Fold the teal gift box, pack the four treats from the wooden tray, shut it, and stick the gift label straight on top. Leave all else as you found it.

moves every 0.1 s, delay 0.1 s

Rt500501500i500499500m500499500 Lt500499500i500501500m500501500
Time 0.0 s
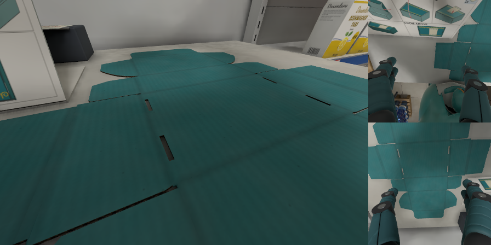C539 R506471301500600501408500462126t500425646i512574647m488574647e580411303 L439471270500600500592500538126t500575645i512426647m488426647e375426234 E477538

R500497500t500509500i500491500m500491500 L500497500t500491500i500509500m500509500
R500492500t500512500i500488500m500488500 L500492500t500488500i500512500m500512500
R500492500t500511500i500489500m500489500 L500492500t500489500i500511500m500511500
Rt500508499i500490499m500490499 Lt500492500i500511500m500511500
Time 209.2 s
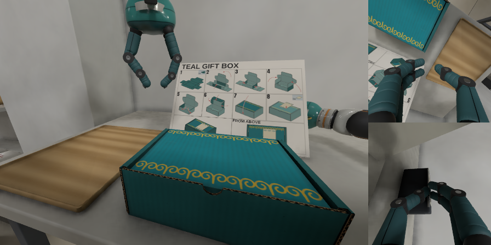C518 R580528380445503584498400503000t500493644i512504646m488505646e603516257 L483498324500600500401500484019t500519646i512482646m488482646e414435294 E505518

R498497491
R499496492i500474485
R498497494t500528481
R498498495
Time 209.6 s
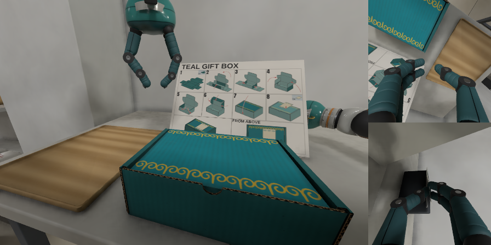C518 R579526377445504584498400503000t500494644i512504646m488505646e605517253 L483498324500600500401500484019t500519646i512482646m488482646e414435294 E505518

R499499496
hold
hold
hold
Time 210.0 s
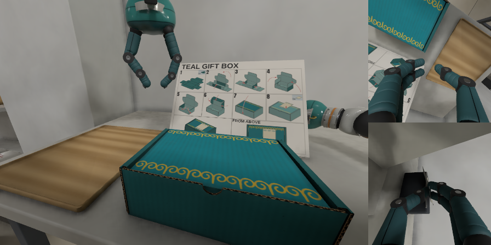C518 R579526375445504583498400503000t500494644i512504646m488505646e606518252 L483498324500600500401500484019t500519646i512482646m488482646e414435294 E505518

R508496500
R516493498e509492498
R520490496
R520489496
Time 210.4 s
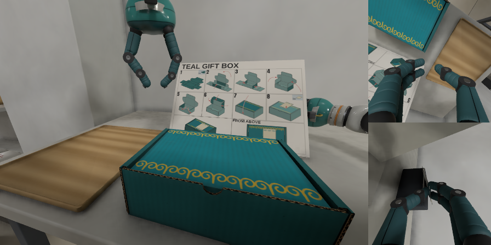C518 R584523375445504583498400503000t500494644i512504646m488505646e609515251 L483498324500600500401500484019t500519646i512482646m488482646e414435294 E505518

R523485495500500499500
R527481494499500499500
R530477491497500498500
R531475487497500498500
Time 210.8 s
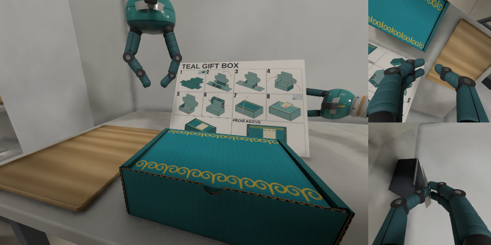C518 R596515372445506584497400505000t500494644i512504646m488505646e615509249 L483498324500600500401500484019t500519646i512482646m488482646e414435294 E505518

R531473483497500498500e523475485
R530474481497500498500
R529474480497499498500
R526478482497499498500
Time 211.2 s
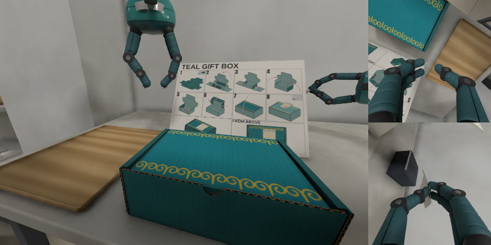C518 R610505364446512583493401510000t500494644i512504646m488505646e625499242 L483498324500600500401500484019t500519646i512482646m488482646e414435294 E505518

R516485489498500499500
R506494496
R501500499
hold
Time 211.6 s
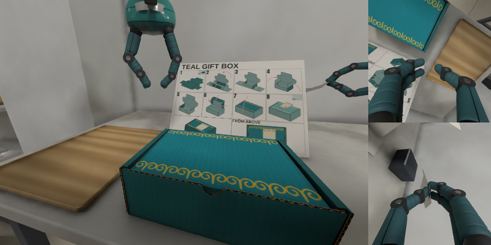C518 R614501361446514583493401512000t500494644i512504646m488505646e627495240 L483498324500600500401500484019t500519646i512482646m488482646e414435294 E505518

hold
hold
B496500498
B486501491
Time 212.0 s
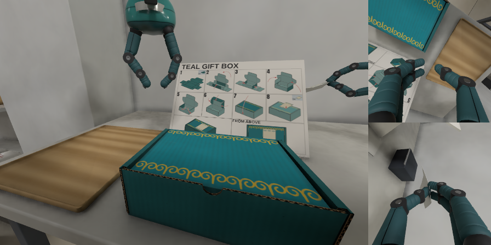C518 R614501361446514583493401512000t500494644i512504646m488505646e627495239 L483498324500600500401500484019t500519646i512482646m488482646e414435293 E505518

B473503481
B460505471
B449506464
B443506460
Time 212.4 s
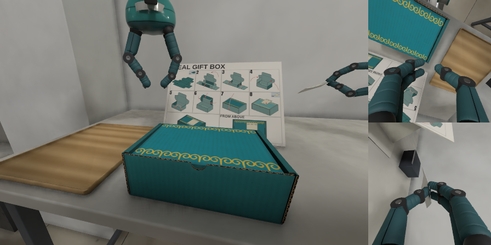C518 R614501361446514583493401512000t500494644i512504646m488505646e627495239 L483498324500600499401500484019t500519646i512482646m488482646e414435293 E505518

B441506459
B444507461
B449506464
Rt500527482i500473484 B457505470
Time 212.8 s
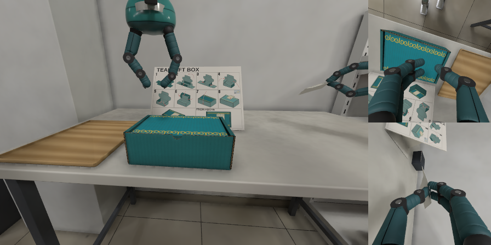C518 R614501361446514583493401512000t500494644i512504646m488505646e627496240 L483498324500600500401500484019t500519646i512482646m488482646e414435294 E505518

B469503477
B483502487
hold
hold
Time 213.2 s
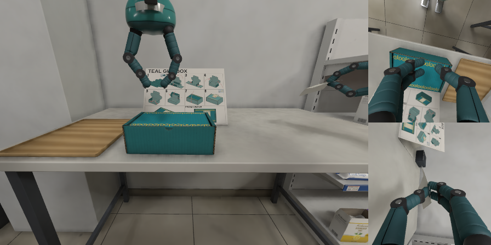C518 R614501361446514583493401512000t500494644i512504646m488505646e627496240 L483498324500600500401500484019t500519646i512482646m488482646e414435294 E505518

hold
hold
hold
hold
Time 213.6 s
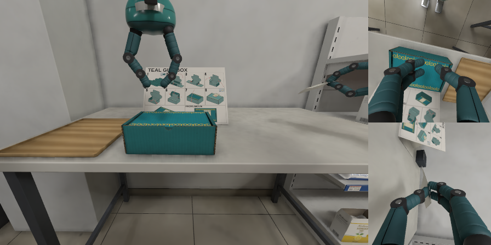C518 R614501361446514583493401512000t500494644i512504646m488505646e627496240 L483498324500600500401500484019t500519646i512482646m488482646e414435294 E505518

R500500501
hold
hold
hold
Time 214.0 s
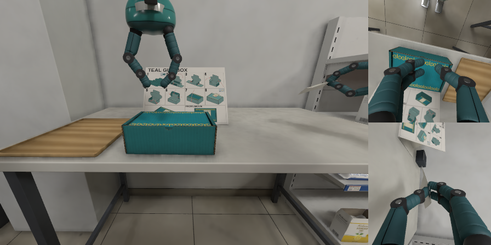C518 R614501361446514583493401512000t500494644i512504646m488505646e627495240 L483498324500600500401500484019t500519646i512482646m488482646e414435294 E505518

R473500494498498503500 L494501510500501500500
R446500488497496507500 L488501520500503500500
R436501486496496508500e505502485 L486501523500504500500
R437500486496496508500e505497490 L486501523500504500500
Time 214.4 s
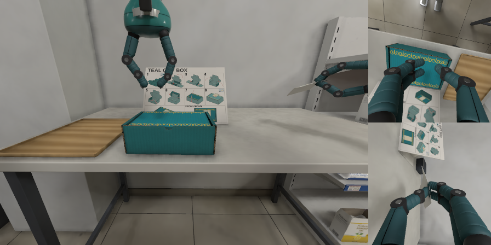C518 R596501357441513580500401516000t500494644i512504646m488505646e628496235 L479498331500600500401500488019t500519646i512482646m488482646e414437294 E505518

R437500485496496508500e503497495 L487501523500503500500
R437501485496495508500e500498500 L487502523500503501500
R437500486496495508500e499497505 L487501524501504501500
R438501486496496508500e498495510 L486502523501504500500
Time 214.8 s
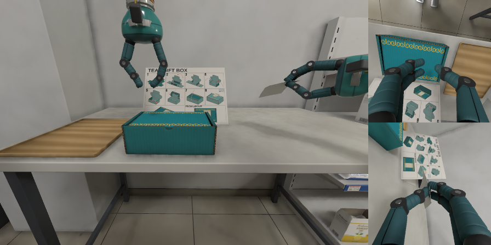C518 R568500350435510576510403522000t500494644i512504646m488505646e629495235 L474499341500600500400500493019t500519646i512482646m488482646e414439295 E505518

R438501486496496508500e497493514 L486502523500503500500
R439499486496495508500e495491520 L487500523500503500500
R440502487496496508500 L488502521501503500500
R443502489496497506500 L489501519501503500500
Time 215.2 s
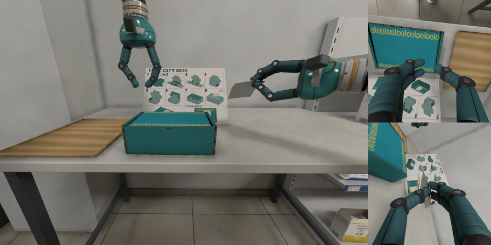C518 R540501344430506571521406529000t500494644i512504646m488505646e627491243 L468500351500600500400500498019t500519646i512482646m488482646e416442297 E505518

R447501492497497505500 L491499516501503500500
R450504494497498504500 L492501513
R451507497497499502500e479493534 L494501510500501501500
R452507499497499501500 L496500508500501501500
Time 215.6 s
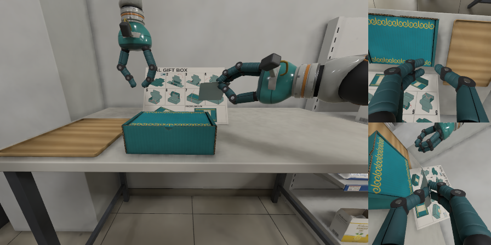C518 R517502341428505569525409533000t500494644i512504646m488505646e620486258 L464500357500600500400500501019t500519646i512482646m488482646e418444298 E505518

R452508500497499501500 L497501507500501500500
R455508501497500500500 L497501505
R472505501 L498500503
R490502501
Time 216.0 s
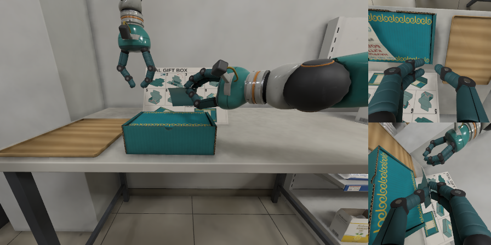C518 R499505341427507568526410536000t500494644i512504646m488505646e609485270 L463500359500600500400500502019t500519646i512482646m488482646e420445298 E505518

R499501500
R500500500
hold
hold
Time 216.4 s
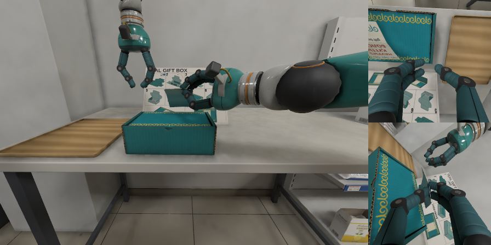C518 R499505341427507568526410536000t500494644i512504646m488505646e608486270 L463500359500600500400500502019t500519646i512482646m488482646e419445298 E505518

hold
R498506501500500501500 L501499500
R497512502500500502500 L504500500
R498514501 L515502499
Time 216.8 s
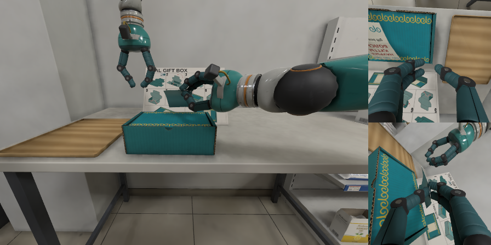C518 R498508342427506568527411537000t500494644i512504646m488505646e607489270 L464500359500600500400500502019t500519646i512482646m488482646e420445299 E505518

R499510500498500501500 L526504499
R500508498495500501500 L533505499
R500507497493500500500 L535505498e526501504
R500507496492500500500 L536507498e528501503
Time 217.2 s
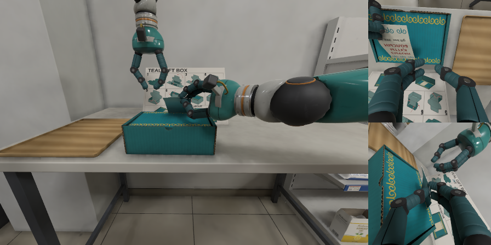C518 R497512341427510568528414542000t500494644i512504646m488505646e607489270 L477502359500600500400500502019t500519646i512482646m488482646e430446301 E505518

R500507496490500500500e500481506 L536508498
R500506497489500500500e498474508 L535510498
R500506498488500501500e497473509 L532512498
R500507499488500501500e496475508 L520517499
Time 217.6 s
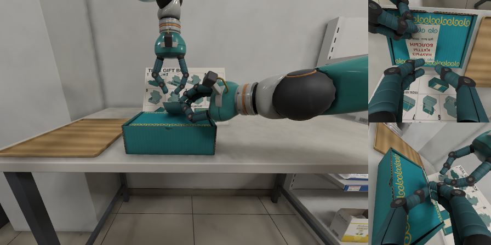C518 R497515340427520565528422555000t500494644i512504646m488505646e606480273 L492506358500600500400500502019t500519646i512482646m488482646e443448302 E505518

R500506499488499500500e496475508 L507522499
R499503500489499500500e495475507 L500521499
R499505499489500500500 L498522499
R500501500494500500500e496485504 L500513500
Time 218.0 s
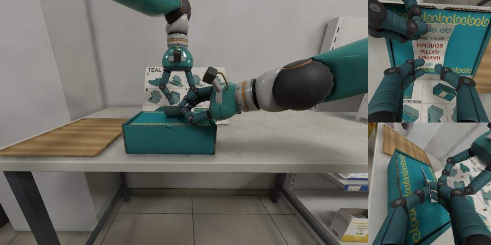C518 R497517339426530561528432568000t500494644i512504646m488505646e604470276 L494515357500600500400500502019t500519646i512482647m488482646e443453302 E505518

Rt500527483i500473483m500476486 L500510499
hold
L500500500
hold
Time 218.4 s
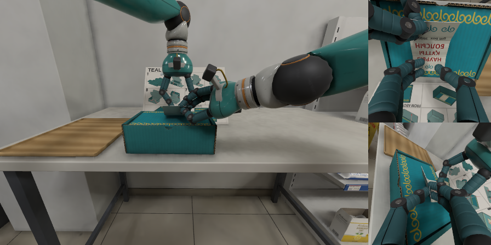C518 R498517339426531560528433569000t500494644i512504646m488505646e604469277 L494517357500600500400500502019t500519646i512482647m488482646e443454303 E505518

hold
R500501500500501500500 L501503500
R500501499500502500500 L502506500
R500500500500502500500e496493502 L501507499
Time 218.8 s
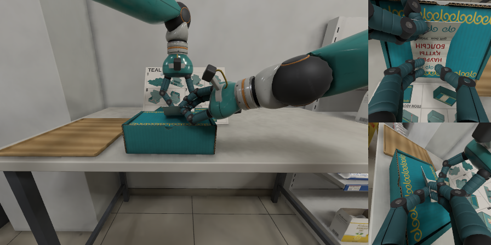C518 R498518339427531561529433569000t500494644i512504646m488505646e604469277 L494519357500600500400500502019t500519646i512482647m488482646e443454303 E505518

Re495492503 L500507499
R500499500500501500500 L500507500
L500509500500501500500
hold
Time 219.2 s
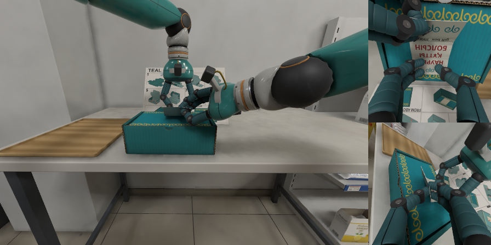C518 R498518339428531562530433568000t500494644i512504646m488505646e603467278 L494521357500600500400500503019t500519646i512483646m488482646e443456303 E505518

hold
hold
Rt500521488i500479488m500481490 Li500499501
Rt500507496i500492496m500493497
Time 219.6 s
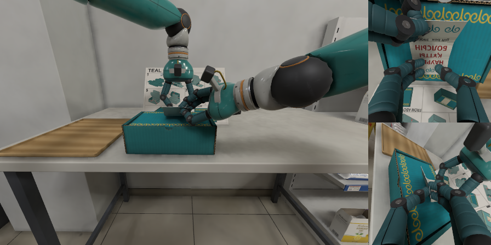C518 R498518339428531562530433568000t500494644i512504646m488505646e603467278 L494521357500600500400500503019t500519645i512483646m488482646e443456303 E505518

R500499500t500499500i500501500m500501500
Rt500498500i500502500m500502500 Li500498501m500499501
Rt500497500i500503500m500503500e498496501
Rt500496500i500504500m500504500
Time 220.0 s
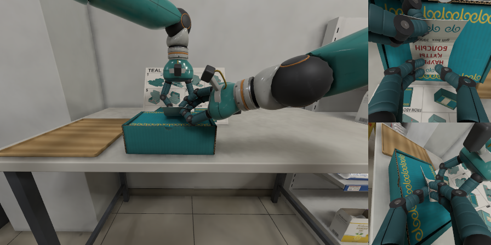C518 R498518339428531562530433568000t500491644i512506646m488507646e602466278 L494521357500600500400500503019t500519645i512483646m488483646e443456303 E505518

Rt500490500i500511500m500509500
R500500501t500488501 Lt500501500m500498501
Rt500489501
Rt500492501 Li500497502
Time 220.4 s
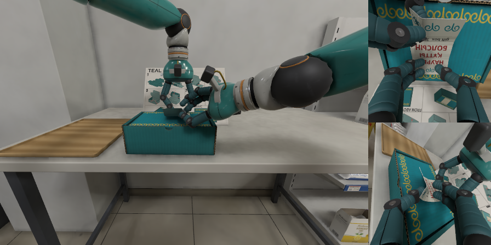C518 R498518339428531562530433568017t500481645i512516646m488515646e602466278 L494521357500600500400500503019t500519645i512483646m488483646e443456303 E505518

Rt500493501
Li500498501
Rt500498500e499495501
R500498500t500503500 Lm500497501
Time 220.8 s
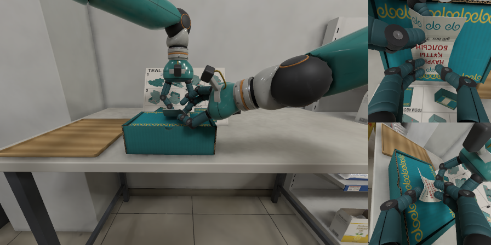C518 R497518339428531562530433568024t500475646i512517646m488516646e602465278 L494521357501600500400501503020t500519645i512482647m488483646e443456303 E505518

R500497500t500506500e498492501
R501497499t500506500e499492500
R501497498e499492500 Lt500500501
R502499493e501492499
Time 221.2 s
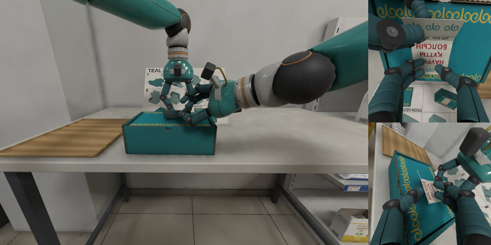C518 R498517338428531562530433568018t500481645i512517646m488516646e601462278 L494521357501600500400501503020t500519645i512482647m488483646e443456303 E505518

R502499489e502492498 Li500498500
R503499488m500501500e504492497 Lm500497501
R503499489e502493498
R502501493e501496499 Lt500501500i500499500
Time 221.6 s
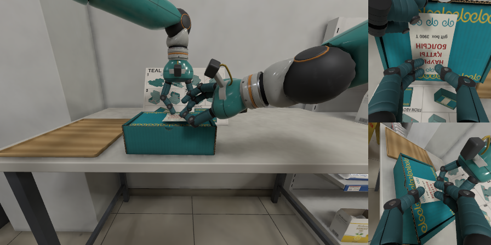C518 R499516333428531562530433568018t500482645i512517646m488517646e602459277 L494521357500600500400500503020t500519646i512481647m488482646e443456303 E505518

R501500498 Li500501500
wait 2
Li500501500
hold
Li500502500
R499501502 Lm500497502
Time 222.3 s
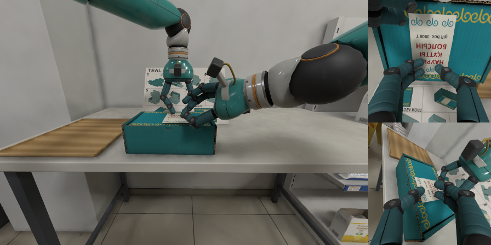C518 R499516333428531562530433568018t500482645i512517646m488517646e603458277 L494521357500600500400500503020t500519645i512482647m488482646e443456303 E505518

hold
hold
hold
R511497497t500491500i500509500m500509500 L500499500i500499500
R522493493t500484500i500516500m500516500 L500495497
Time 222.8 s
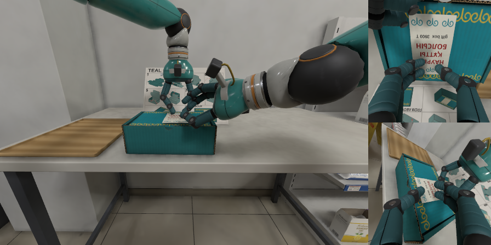C518 R499516333428531562530433568018t500482645i512517646m488517646e604458276 L494521357500600500400500503019t500519645i512483647m488482647e442456303 E505518

R531490490501500500500 L500494486m500497501
R536488487 L500496476m500500499
R537487486502500500500m500504500 L499501478m500502499
R537488487 L499506487m500502499
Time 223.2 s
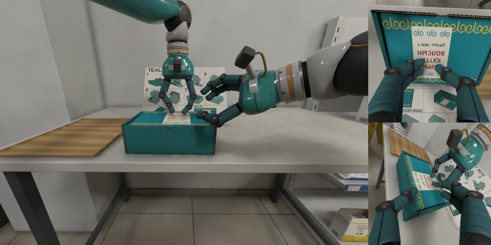C518 R514511328428531563530433567048t500466646i512532646m488532646e617455263 L494519350500600501400500503021t500519646i512482647m488480648e436453303 E505518

R536489489501499500500 L499509495
R533490490 L500510499
R525492492501500500500
R516495494 L499505500
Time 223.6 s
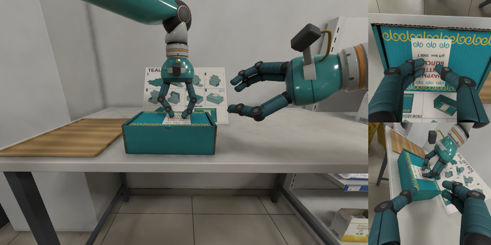C518 R529506323428530563530431566050t500466646i512533646m488533646e627454248 L494522348500600501400500503020t500520646i512482647m488482646e435454303 E505518

R508498498 L499500499t500499500e501495499
L499494496e499492499
L500492485
R500500500 L500496474
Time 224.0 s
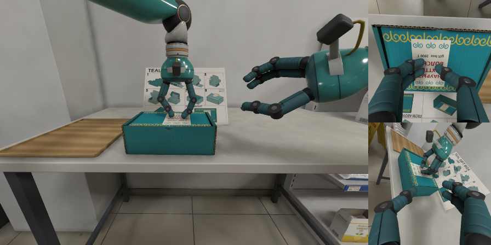C518 R532505322428530563530431566050t500466646i512533646m488533646e628454245 L494520346500600500400500503020t500519645i512482647m488482647e433451302 E505518

L499500479
L500506488
L500510496
L500510499
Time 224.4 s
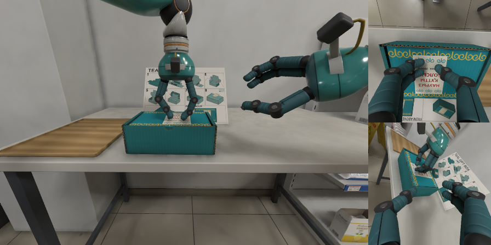C518 R532505322428529563530431566050t500466646i512533646m488533646e628454245 L494521338500600500400500503020t500519645i512482647m488481647e429450302 E505518

L500506500
hold
hold
L493480501t500505500i500496500m500495500
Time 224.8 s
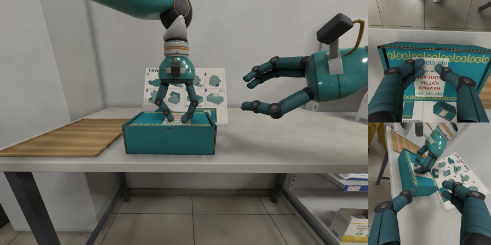C518 R532505322428529563530431566050t500466646i512533646m488533646e628454245 L494522339500600501400500503019t500519645i512482647m488482646e430451302 E505518

L485455503t500515500i500485500m500485500e489475493
L472445505t500515500i500485500m500485500
L459452506i500489500m500489500
L453457508t500504500
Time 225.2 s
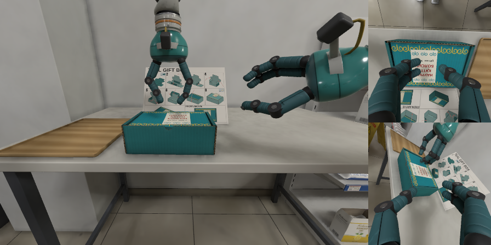C518 R532505322428529563530431566050t500466646i512533646m488533646e628454245 L485504340500600500400500503045t500532646i512470647m488469647e420441298 E505518

L457461507m500499500
L475476504
L491490501
hold
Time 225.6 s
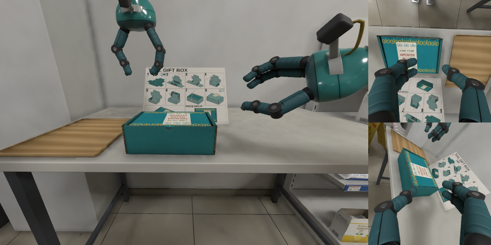C518 R532505322428529563530431566050t500466646i512533646m488533646e628454245 L470491342500600500400500503050t500534646i512467647m488467647e413437294 E505518

hold
hold
hold
hold
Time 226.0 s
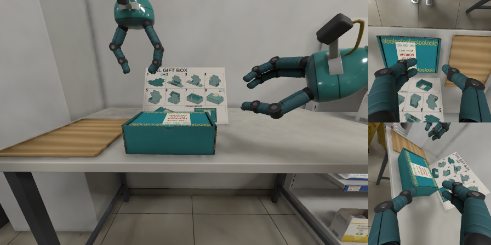C518 R532505322428529563530431566050t500466646i512533646m488533646e628454245 L470490342500600500400500503050t500534646i512467647m488467647e413437294 E505518

hold
hold
hold
hold
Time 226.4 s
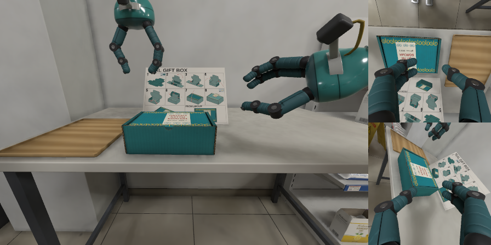C518 R532505322428529563530431566050t500466646i512533646m488533646e628454245 L470490342500600500400500503050t500534646i512467647m488467647e413437294 E505518

done
